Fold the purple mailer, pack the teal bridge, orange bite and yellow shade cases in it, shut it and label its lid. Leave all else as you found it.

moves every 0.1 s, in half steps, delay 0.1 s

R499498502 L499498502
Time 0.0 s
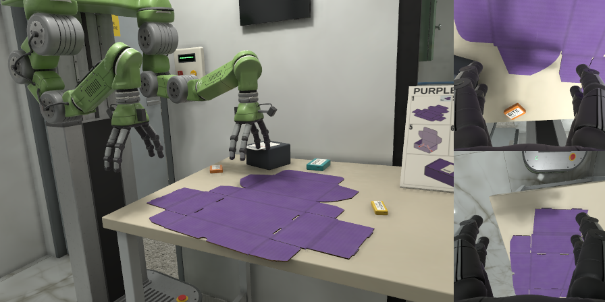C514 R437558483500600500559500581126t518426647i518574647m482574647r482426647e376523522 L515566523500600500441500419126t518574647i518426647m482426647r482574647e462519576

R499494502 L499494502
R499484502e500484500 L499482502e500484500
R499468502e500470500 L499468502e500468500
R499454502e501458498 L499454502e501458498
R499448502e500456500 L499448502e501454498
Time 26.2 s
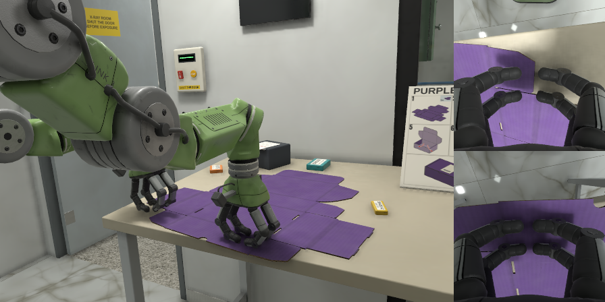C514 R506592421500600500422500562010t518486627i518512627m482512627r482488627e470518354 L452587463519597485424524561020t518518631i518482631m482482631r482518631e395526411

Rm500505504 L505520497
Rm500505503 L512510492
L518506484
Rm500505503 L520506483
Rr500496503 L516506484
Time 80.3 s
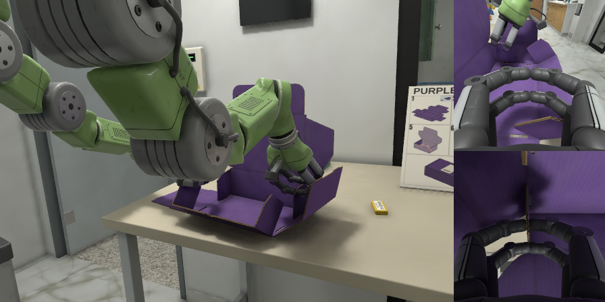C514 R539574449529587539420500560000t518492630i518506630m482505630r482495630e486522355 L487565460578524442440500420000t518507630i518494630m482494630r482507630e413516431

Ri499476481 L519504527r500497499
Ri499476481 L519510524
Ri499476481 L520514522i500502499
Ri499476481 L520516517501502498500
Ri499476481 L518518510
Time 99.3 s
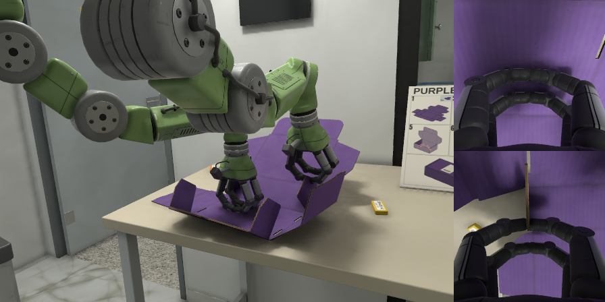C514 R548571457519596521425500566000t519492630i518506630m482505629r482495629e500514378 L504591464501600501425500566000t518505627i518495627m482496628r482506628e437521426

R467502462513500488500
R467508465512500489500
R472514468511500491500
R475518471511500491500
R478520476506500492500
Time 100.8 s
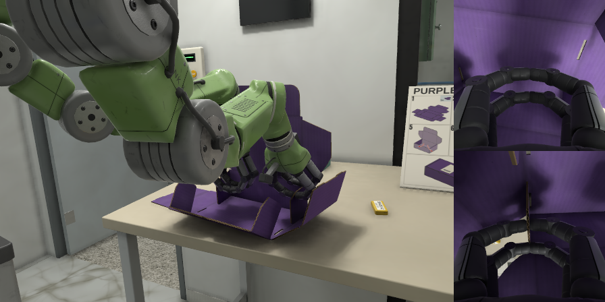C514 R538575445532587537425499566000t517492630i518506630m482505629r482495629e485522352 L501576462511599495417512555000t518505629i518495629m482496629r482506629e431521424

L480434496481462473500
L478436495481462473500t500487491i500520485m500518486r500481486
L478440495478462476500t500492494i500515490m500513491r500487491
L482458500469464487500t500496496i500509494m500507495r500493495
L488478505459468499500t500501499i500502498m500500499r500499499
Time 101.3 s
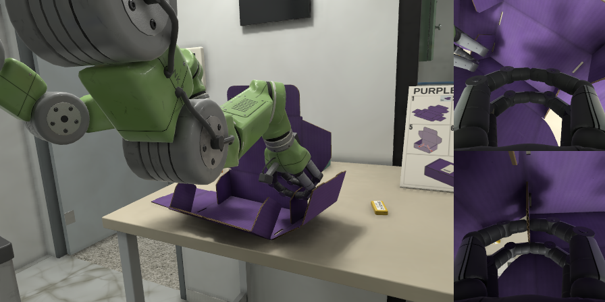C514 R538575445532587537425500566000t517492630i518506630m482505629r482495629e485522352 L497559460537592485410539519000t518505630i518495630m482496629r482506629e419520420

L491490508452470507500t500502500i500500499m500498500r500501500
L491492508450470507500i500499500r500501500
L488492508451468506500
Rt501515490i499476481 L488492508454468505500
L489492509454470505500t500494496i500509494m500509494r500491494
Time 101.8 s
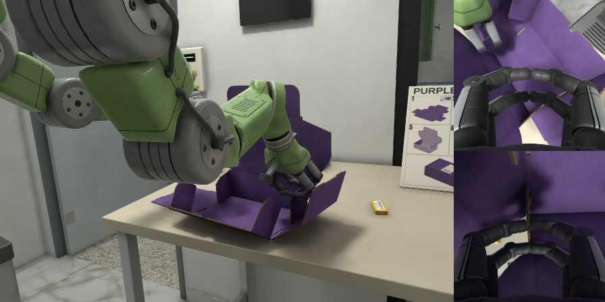C514 R538575445532587537425500566000t517492630i518506630m482505629r482495629e485522352 L494556462542580457409533474000t518508630i518494630m482493629r482508629e421515427

L491496511452470507500t500488491i500517486m500517487r500483487
L494504513452470507500t500487490i500519485m500518486r500482486
L497508513454470505500t501492494i500512491m500511492r500488492
L501510511454470505500t501497498i500506496m500505497r500494497
L502512510454468505500t501501501i500500501m500499501r500500501
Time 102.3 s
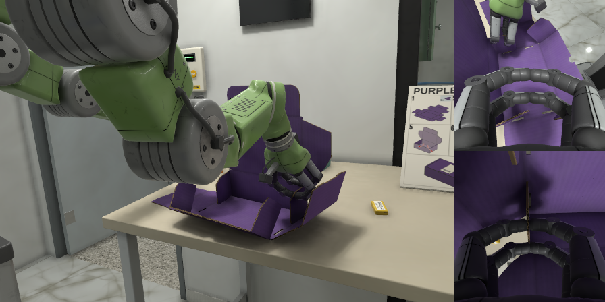C514 R538575445532587537425500566000t518492630i518506630m482505629r482495629e485522352 L493555465552559439421508440000t518506628i518496628m482495627r482506628e421511436

L501512508454468505500t500503501i500498501m500497501r500502501
L501510508454468505500i500498501m500498501r500502501
L501512508454468505500
L501512508456472505500t500494496i500508494m500509495r500492495
L500506506473482504500t500487492i500517487m500517488r500483488
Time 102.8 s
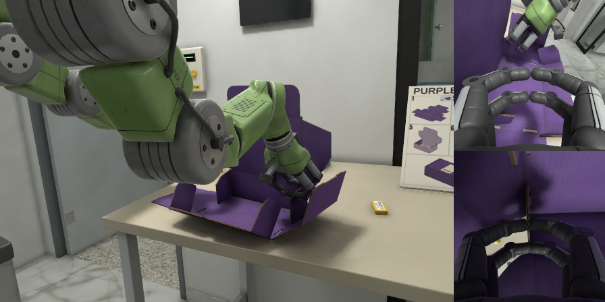C514 R538575445532587537425500566000t518492630i518506630m482505629r482495629e485522352 L494558468569534436442472423000t519509629i518494629m482493629r482508629e420511441

Lt500485490i500521484m500520485r500480484
L500500497t500504503i500495503m500496503r500504503
L500500497500500500500t500502503i500497503m500498503r500501503
Lt500506502i500495502m500495502r500504502
L501502498t500503500i500498500m500498500r500501500
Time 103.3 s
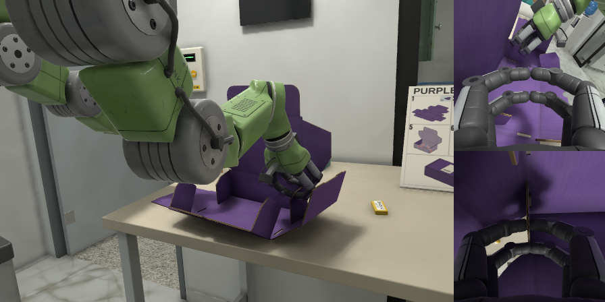C514 R538575445532587537425500566000t518492630i518506630m482505629r482495629e485522352 L494559468572530437446465423000t519508630i518493630m482493630r482508630e420511442

L506514500t500496496i500508494m500508494r500492494
L510528501501498498500t500488491i500518487m500518487r500483487
L510526501t500485489i500521484m500521484r500480484
L504518498t500490493i500515489m500516488r500484488
L498512499t500494497i500509494m500510493r500489493
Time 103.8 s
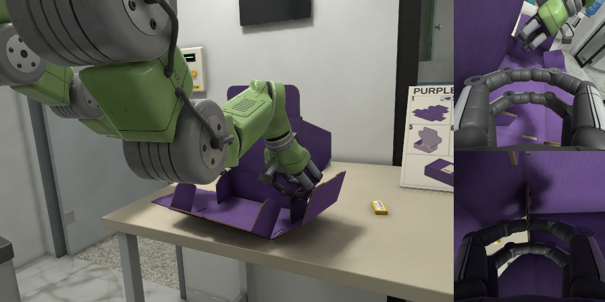C514 R538575445532587537425500566000t518492630i518506630m482505629r482495629e485522352 L496563469572529437447466423000t519507627i518496627m482495627r482506627e421512444

Rt500511493i499481486m500482488r500517488 L498512499t500499500i500504498m500504498r500495497
Rt500504498i500493496m500493497r500506497 Lt500503502i500498502m500498501r500501501
Rt500499500i500500501m500500501r500500501 Lt500504502i500496502m500496502r500503501
Rt500498500i500501500m500501500r500499500 Li500496502r500503501
Rt500498500i500502500m500502500r500499500 Lt500498499i500502499m500500499r500498498
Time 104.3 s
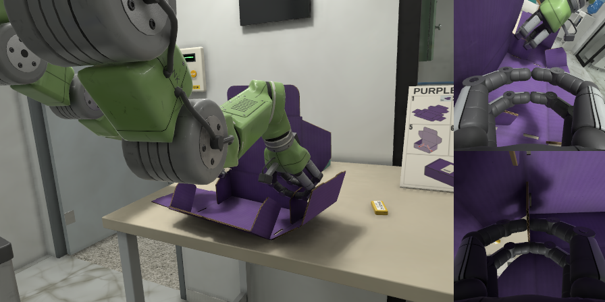C514 R537574445532587537425500566000t518491630i518507631m482506630r482494630e485522352 L496565468573530438447467422000t519510629i518494628m482495628r482509629e421513444

Rt500498500i500502500m500503500r500498500 Lt500491495i500512492m500509493r500488492
R498508499t500494500i500507499m500507500r500493500 Lt499485490i500520485m500516487r500480485
Rt500491500i500511500m500510501r500487501
Rt500494500i500509500r500485502 Lt500492496i500512492m500510493r500487492
R501504498m500506501r500486503 Lt501497498i500507496m500505497r500492496
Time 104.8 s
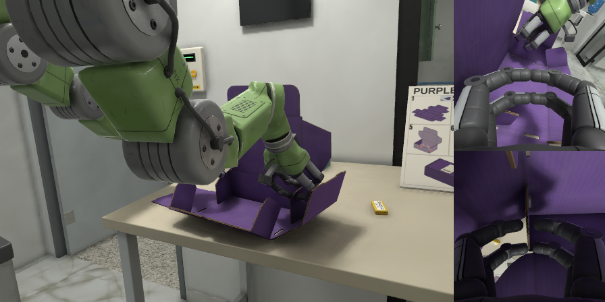C514 R537575445532587537425500566015t518484630i518515630m482514630r482487628e485523352 L496565469573530438447467422000t518506627i518496627m482496626r482507627e421513444

Rr500496501 Lt501501501i500501500m500499501r500498500
Rr500501501 Lt500505502i500496502m500494503r500503502
hold
Rr500503500 Lm500494502
Lt500494497i500507495m500503497r500493495
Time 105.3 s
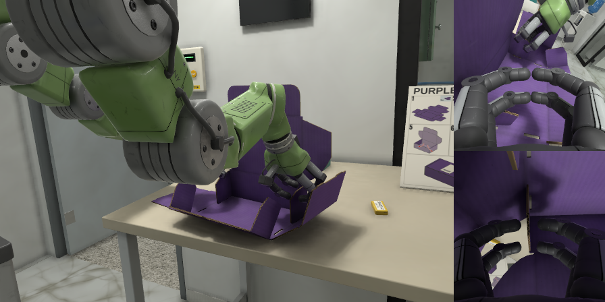C514 R537576445532587537425500566020t518482630i518518631m482518630r482481631e485523352 L496565469573530438447467422002t519511629i518493629m482495627r482510629e421513444

Rr500501500 Lt500487492i500517488m500512490r500483488
R497494497 Lt500485490i500520485m500516487r500480485
R489468488 Lt500490494i500515490m500512491r500484490
R478444474501500498500 Lt500495497i500510494m500507495r500490495
R460444454508500494500 Lt500499500i500504498m500501499r500496499
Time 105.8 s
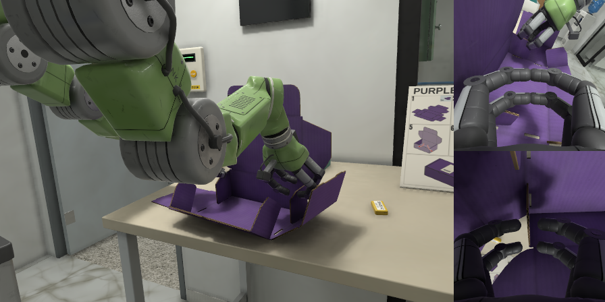C514 R536571443532587537425500566020t518482630i518518631m482518630r482482631e484522351 L496565469573531438447467422000t519506627i518495627m482496626r482507626e421513444

R446456437513500488500 Lt500503502i500498501m500495502r500502502
R440466429516498484500 Lt500504502i500496502m500493503r500504502
R440476429518498484500
R441498430518498484500e486486376 Lt500499499i500502499m500498500r500498499e503498505
R448516438518498484500 Lt500491495i500512492m500508494r500487492
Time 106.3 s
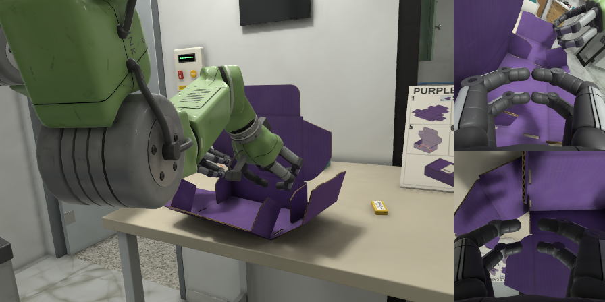C514 R521561426542577548424500566020t518482630i518518631m482518630r482482631e476519326 L496565468573530438447467422002t519510629i518492629m482494627r482511629e421513444

R470516461 Lt500485490i500520485m500517487r500479485
R490506487505500497500 Li500518487m500516489r500481487
Lt500493495i500513491m500511493r500487492
Lt500497498i500507496m500505497r500493497
Lt500501501i500501500m500499501r500499500
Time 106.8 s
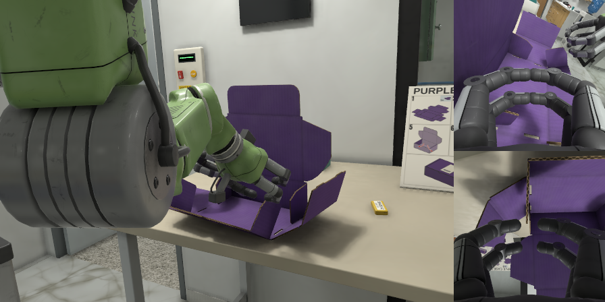C514 R516563420546571554424500565020t518482630i518518631m482518630r482482631e477516310 L496565469573530438447467422000t519506627i518495627m482496626r482507627e421513444

Lt500505502i500496502m500495503r500503502
R498500499 Lm500494503r500504502
R497500497
Lt500495497i500506496m500502497r500494496
Lt500488493i500516489m500512491r500484489
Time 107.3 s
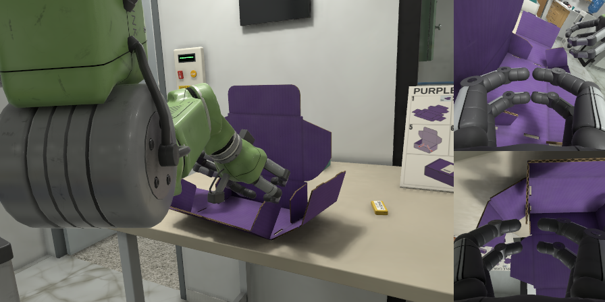C514 R516563419546571554424500565020t518482630i518518631m482518630r482482631e477516310 L496565469573530438447467422003t519511629i518492629m482494627r482511629e421513444

R500500500 Lt500485490i500521485m500517487r500479485
Lt500489493i500516489m500514490r500483489
R501512498 Lt500494497i500510494m500509495r500489494
R501540498 Lt500498499i500505497m500503498r500494498
R498554499t501504500i500495500m500495500r500505500 Lt500503502i500498501m500497502r500501502
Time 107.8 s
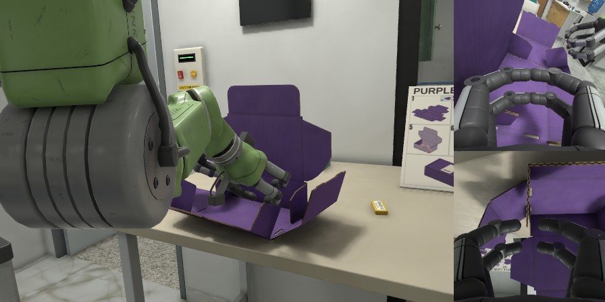C514 R516565419546571554424500565020t518482630i518518631m482518630r482482631e477516310 L496565469573530438447467422000t519507627i518496627m482496626r482507627e421513444

R497546500 Lt500504502i500496502m500495503r500503502
R497530500t500504500i500495500r500505500 Li500496502
R499516502t500503500i500495500m500495500r500505500 Lt500499500i500501500m500498501r500499499
R499506502t500503500i500495500m500495500r500505500 Lt500492495i500511493m500507494r500489493
Rt500503500i500495500m500495500r500505500 Lt500486491i500520486m500515488r500480486
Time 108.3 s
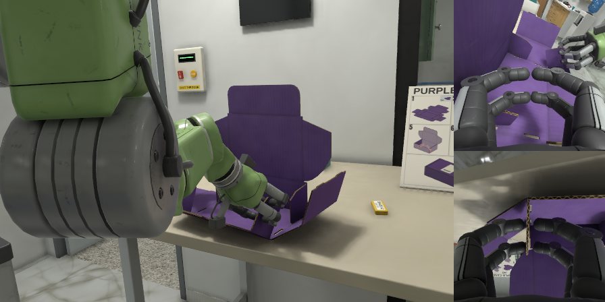C514 R516574420546571554424500565009t518487630i518512631m482512631r482488631e477518310 L496565469573530438447467422000t519509629i518493628m482495627r482509628e421513444

Rt500504500i500495500m500495500r500505500 Lt500487491i500518486m500516487r500481486
Rt500504500i500495500m500495500r500505500 Lt500492495i500513491m500511492r500487491
Rt500504500i500498500m500499500r500500499 Lt499496498i500508495m500506496r500492496
Rt500499500m500499499r500501499 Lt499500500i500502499m500499500r500498499
R503500503495502503500t500504496i500491494m500491494r500510494 Lt500504502i500496502m500494503r500504502
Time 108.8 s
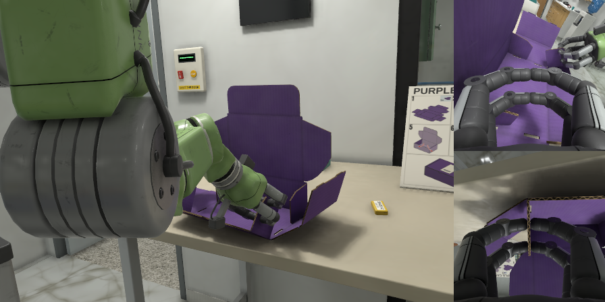C514 R515574419546571554424500565000t519492631i518508632m482508631r482491631e477518310 L496565469573530438447467422000t519507627i518496627m482496626r482507627e421513444

R509502511484502513500t500510492i500482487m500482487r500519487 Lt500504502r500504502
R514502517475500521500t500515488i500476480m500477482r500525481
R514500517471500525500t500514490i500477482m500477483r500524482 Lt500496497i500506496m500504497r500493496
R514502517471500525500 Lt500488493i500516489m500513491r500483489
R514504517472500524500r500524483 Lt500485490i500520485m500518487r500479485
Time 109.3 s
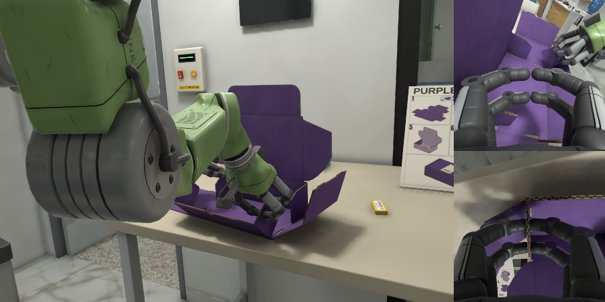C514 R518575422534585539425500566000t519492629i518506630m482507629r482492630e475520322 L496565469573530438447467422000t518508628i518495627m482495626r482508627e421513444

R514506517472500524500 Lt500489493i500516489m500515490r500483489
R514508517472500524500 Lt500494497i500511494m500509495r500489494
R513510516472500524500 Lt500499499i500505497m500504498r500494498
R514510514472500524500 Lt500503501i500499501m500498501r500501501
R514512514471502525500 Lt500504502i500496502m500495502r500503502
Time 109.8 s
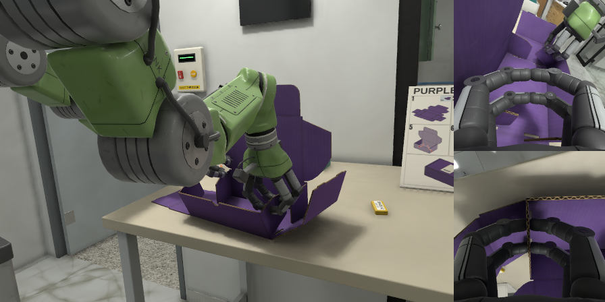C514 R521576426513598516424500565000t519492629i518506630m482507630r482492630e481520344 L496565469573530438447467422000t519507628i518496627m482496627r482507627e421513444

R512514513472502524500 Lm500495502
R512516513472500524500 Lt500500499i500500499m500498500r500499499
R511518512472500524500 Lt500492495i500511492m500507494r500489492
R508516509477500518500 Lt500486491i500519486m500515488r500481486
R503510503488500508500 Lt500487492i500518487m500515488r500482486
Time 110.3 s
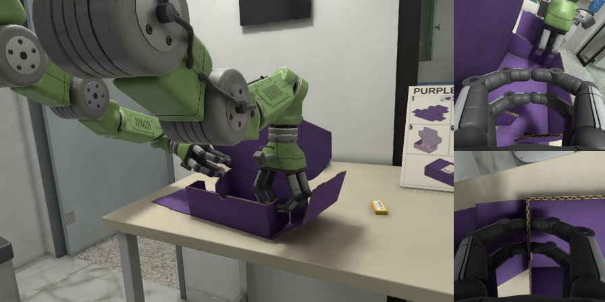C514 R524579430491599490424500565000t519493629i518506630m482507630r482492630e493515366 L496565469573530438447467422000t519507627i518496626m482496626r482508627e421513444

Lt500492496i500513492m500510493r500487492
R498504496500502500500 Lt500497498i500508496m500505497r500492496
Lt500501500i500502499m500499500r500498500
Lt500505502i500496502m500493503r500504503
L497506497501502496500
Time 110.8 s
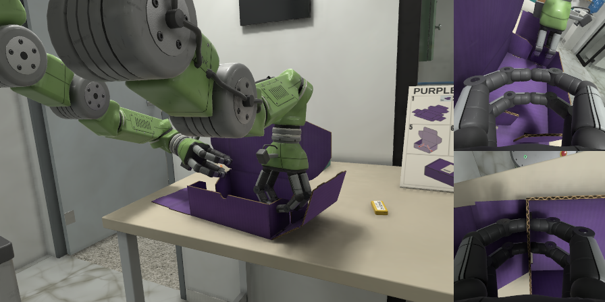C514 R525579430488599487425500566000t519493630i518506630m482507630r482492630e495513370 L496565469573530438447467422000t519508628i518496627m482496626r482508627e421513444

L490510499510508485500
L484512500516510477500t500495498i500506497m500502499r500493496
L487514500516510477500t500488493i500516489m500511492r500483488
L491512498514508480500t500485490i500520485m500516488r500478484
L497510495509506484500t500489493i500515489m500514490r500482488
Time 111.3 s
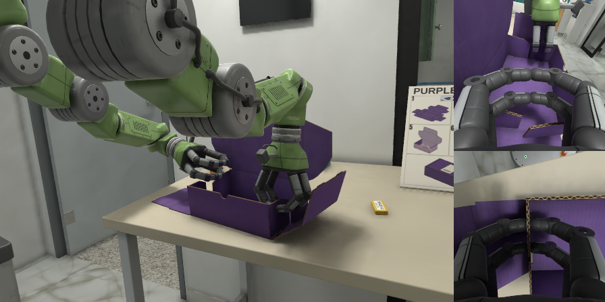C514 R524579430489599487425500566000t519493630i518506630m482507630r482492630e495513370 L493566469573528438439487422000t519507627i518496627m482496626r482508627e420514445

L499510492506506487500t500494496i500510493m500509494r500488494
L503508490506506490500t500499499i500504497m500503498r500494498
L505508488504504493500t500503502i500498501m500497502r500500501
L507506488502502494500t500504502i500496502m500495502r500503502
L506506490i500496502m500495502
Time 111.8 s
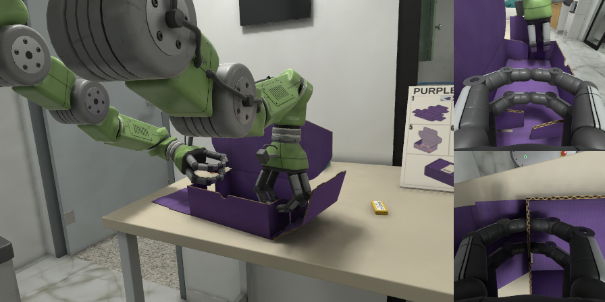C514 R524579430488599487425500566000t519493630i518507630m482507630r482492630e495513370 L494568468574525437435500424000t519508628i518495627m482495627r482508628e421516445

L504506493498502499500t500499500i500501500m500499500r500499499
Lt500492495i500511493m500509494r500489493
Lt500486491i500520486m500518488r500480486
Lt500487491i500518486m500517488r500481486
Lt500492495i500513491m500512492r500486491
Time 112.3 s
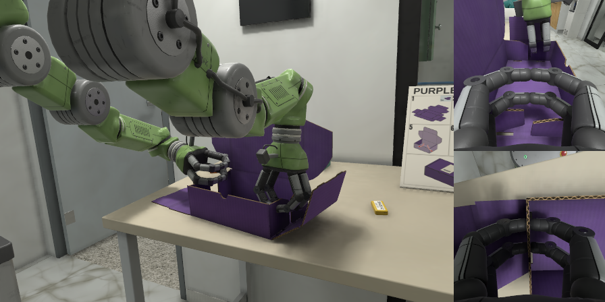C514 R525579430488598487425500566000t519493630i518507630m482507630r482492630e495513370 L495568467573525437435501424000t519506627i518496627m482495626r482507627e421516445

Lt499496498i500508495m500507496r500492496
R500500500500500500500 Lt499501500i500502499m500501500r500498499
Lt500504502i500496502m500495503r500503502
Lt500504502
hold
Rt500509494i500484489m500484491r500517490 Lt500497498i500504497m500503498r500495497
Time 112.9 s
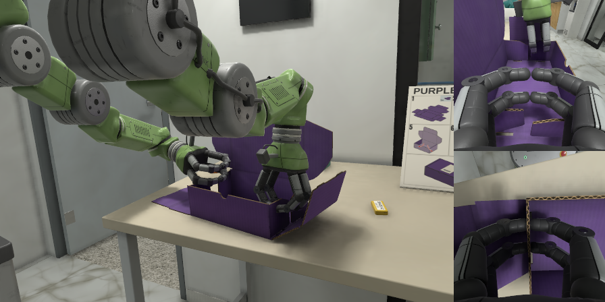C514 R524579430488598487425500566000t519493630i518506630m482507630r482492630e495513371 L495568467573525437435501424001t518510629i518493628m482493628r482509628e421516445

R500502497t500502499i500496498m500496498r500505498 L500510494500500497500t500489494i500514491m500513491r500486491
Rt500499500i500501500m500501500r500499500 L498512493t500485490i500521485m500519485r500479485
Rt500498500 L498510493497502497500t500488492i500517488m500517487r500482487
Rt500498500i500502500m500502500r500498500 L498510493497502497500t500494496i500512492m500511493r500487493
R498502499t500497500i500502500m500502500r500498500 Lt500498499i500506497m500505498r500493497
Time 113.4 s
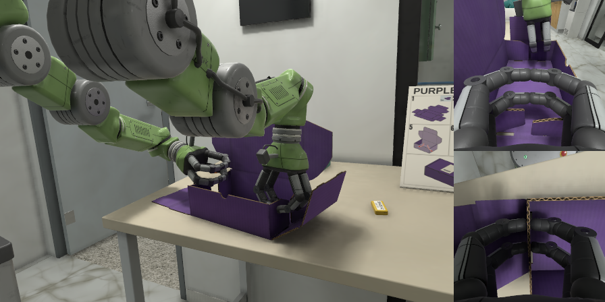C514 R525579430488598487425500566001t519491630i518508631m482508630r482491631e495513370 L495568467573525437435502424000t518506627i518496627m482495626r482507627e421516445

R500492500t500493500i500508500m500508500r500493500 Lt500502501i500499500m500499501r500499500
R502458504t500488502i500514500m500513500r500487500 Lt500504502i500496502m500496502r500503502
R508428506t500490501i500512500r500489500 Lm500496502
R519414503502500501500 Li500498501m500497501r500501501
R532412496504500501500 Lt500494496i500509494m500507495r500491494
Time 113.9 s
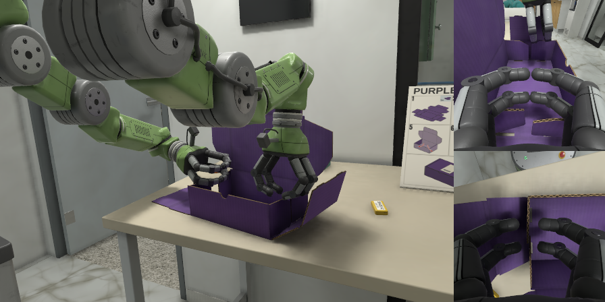C514 R526569430488599488424499566025t519479631i518521631m482520630r482479631e495510371 L495568467573526437435502424001t518510629i518492629m482493628r482509629e421516445

R545418483512500505500 Lt500487492i500518487m500516488r500482487
R556430471516502509500 Lt500486490i500520485m500518486r500481485
R569454456518502510500 Lt500491494i500514490m500513490r500486490
R576474447518502510500 Lt500495498i500509495m500508495r500491495
R577486442519502508500 Lt500499500i500503499m500502499r500497499
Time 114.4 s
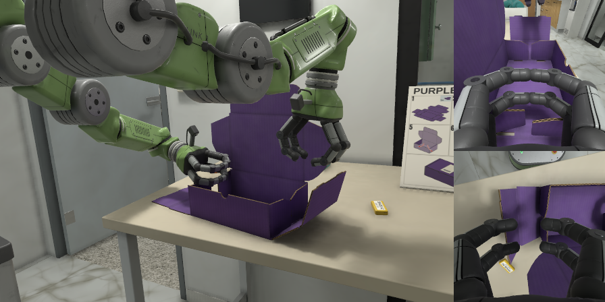C514 R540551423482598501426486565028t519478631i518522631m482522630r482478631e500502367 L495568467573526437435502424000t518506627i518496627m482495626r482506627e421516445

R577492439518500507500 Lt500504502i500497502m500496502r500503502
R576498438518500507500 Lt500504502i500496502m500495502r500504502
R569510443518502507500e534516481 Le502500504
R553542453515502504500 Lt500497498i500504497m500503498r500496497
R533570467510502503500 Lt500490494i500514491m500513492r500486491
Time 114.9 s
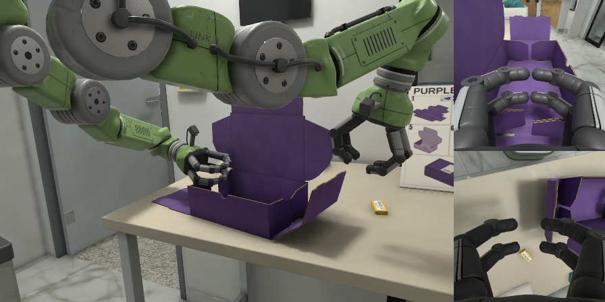C514 R560552408475595519428469562028t519478631i518522631m482522630r482478631e508503361 L495568467573526437435502424002t518510629i518492629m482492628r482509629e421516445

R509586484 Lt500485490i500521484m500519486r500479485
R492594494 Lt500488492i500517488m500516489r500482488
R483596499500500497500 Lt500493496i500511492m500511493r500488493
R484584500 Lt500498499i500506497m500506498r500494497
R492548501 Lt500502501i500499500m500500501r500500501
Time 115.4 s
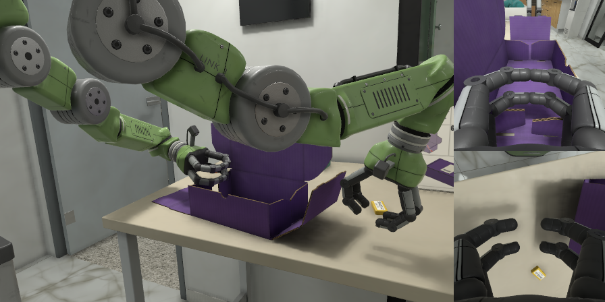C514 R561576404473594522429465561028t519478631i518522631m482522630r482478631e508515358 L495568467573526437435502424000t518506627i518495627m482495626r482506627e421516445

R496514502 Lt500505502i500496502m500496502r500503502
Lm500496502r500503502
Lt500502501i500498501m500497501r500501500
L495510493t500493496i500509494m500508495r500491494
R499500502 Lt500486491i500518487m500517488r500482487
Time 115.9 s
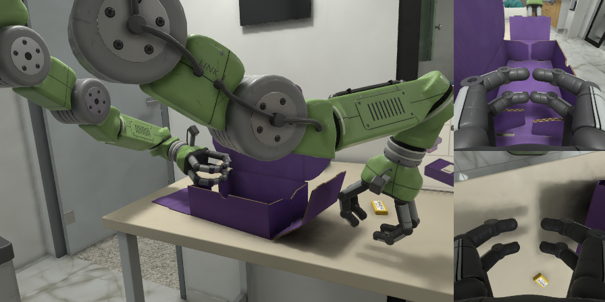C514 R560579404474594522429466561028t519478631i518522631m482522630r482478631e507517358 L495568467573526437435502424002t518511629i518492629m482493628r482509629e421516445

Lt500485491i500520486m500519487r500481486
R497498503 Lt500491495i500514491m500514491r500485490
Lt500496498i500509495m500508495r500491495
Lt501500500i500503499m500502499r500496499
Lt500504502i500497502m500496502r500503502
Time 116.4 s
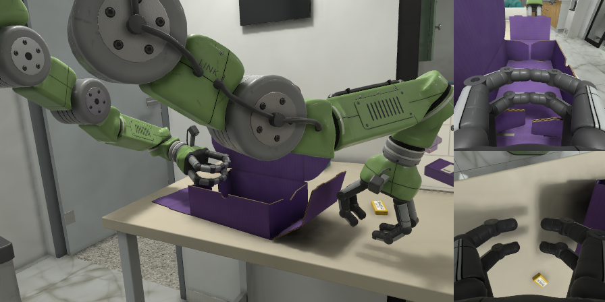C514 R560579405474594522429466561028t519478631i518522631m482522630r482478631e507517358 L495568467573526437435502424000t518506627i518496627m482495627r482506627e421516445

Lt500504502i500496502m500496502
R484506513t500496500i500504500m500504500r500496500 Lm500496502r500503501
R463516532 Lt500497498i500504497m500503498r500496497
R451508543m500504500 Lt500490493i500514490m500512491r500486490
R450488544 Lt500485490i500521485m500519486r500480485
